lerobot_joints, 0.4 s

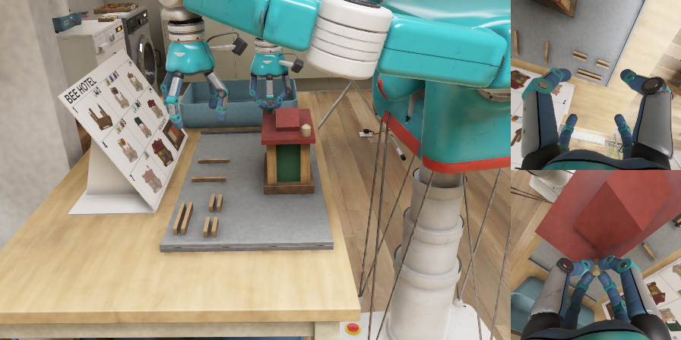R joints 101 41 -79 106 -77 85 -89, 404 -74 163, 0 -1 -100, 99 -12 0, 13, tips 0 -13 122, 14 0 122, 0 14 122, -13 0 122. L joints 99 42 -69 65 -81 102 -168, 563 180 245, -1 0 -100, -84 55 0, 92, tips 0 52 123, 53 0 123, 0 -52 123, -53 0 123. Torso joints 385. Base. Camera 514 966 515, -6 -89 -45, -100 9 -4
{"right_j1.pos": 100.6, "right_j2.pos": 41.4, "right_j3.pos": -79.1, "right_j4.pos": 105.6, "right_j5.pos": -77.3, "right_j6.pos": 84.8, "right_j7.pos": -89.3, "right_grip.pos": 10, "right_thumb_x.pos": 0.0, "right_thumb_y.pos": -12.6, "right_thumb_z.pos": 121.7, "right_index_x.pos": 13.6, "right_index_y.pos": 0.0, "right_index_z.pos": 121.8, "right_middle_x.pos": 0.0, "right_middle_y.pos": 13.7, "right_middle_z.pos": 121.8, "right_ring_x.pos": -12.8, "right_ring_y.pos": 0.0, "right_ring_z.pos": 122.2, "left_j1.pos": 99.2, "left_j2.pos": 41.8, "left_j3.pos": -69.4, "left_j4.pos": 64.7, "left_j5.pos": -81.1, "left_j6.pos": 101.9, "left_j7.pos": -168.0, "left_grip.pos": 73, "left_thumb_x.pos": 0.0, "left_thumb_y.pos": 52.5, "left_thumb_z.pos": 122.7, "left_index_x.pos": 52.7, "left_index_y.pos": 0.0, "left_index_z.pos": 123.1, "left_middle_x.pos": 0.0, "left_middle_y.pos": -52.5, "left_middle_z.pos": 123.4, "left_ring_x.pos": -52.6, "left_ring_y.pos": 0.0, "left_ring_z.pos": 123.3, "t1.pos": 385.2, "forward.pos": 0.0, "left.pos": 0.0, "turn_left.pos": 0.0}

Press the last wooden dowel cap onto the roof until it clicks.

{"right_j1.pos": 100.8, "right_j2.pos": 41.6, "right_j3.pos": -78.8, "right_j4.pos": 105.5, "right_j5.pos": -77.0, "right_j6.pos": 85.1, "right_j7.pos": -89.4, "right_grip.pos": 15, "right_thumb_x.pos": 0.0, "right_thumb_y.pos": -16.9, "right_thumb_z.pos": 121.6, "right_index_x.pos": 17.5, "right_index_y.pos": 0.0, "right_index_z.pos": 122.1, "right_middle_x.pos": 0.0, "right_middle_y.pos": 17.5, "right_middle_z.pos": 122.1, "right_ring_x.pos": -16.7, "right_ring_y.pos": 0.0, "right_ring_z.pos": 122.4, "left_j1.pos": 99.1, "left_j2.pos": 41.8, "left_j3.pos": -69.5, "left_j4.pos": 64.7, "left_j5.pos": -81.1, "left_j6.pos": 101.8, "left_j7.pos": -168.0, "left_grip.pos": 73, "left_thumb_x.pos": 0.0, "left_thumb_y.pos": 52.9, "left_thumb_z.pos": 122.7, "left_index_x.pos": 52.6, "left_index_y.pos": 0.0, "left_index_z.pos": 123.1, "left_middle_x.pos": 0.0, "left_middle_y.pos": -53.6, "left_middle_z.pos": 123.3, "left_ring_x.pos": -53.1, "left_ring_y.pos": 0.0, "left_ring_z.pos": 123.3, "t1.pos": 385.5, "forward.pos": 0.0, "left.pos": 0.0, "turn_left.pos": 0.0}
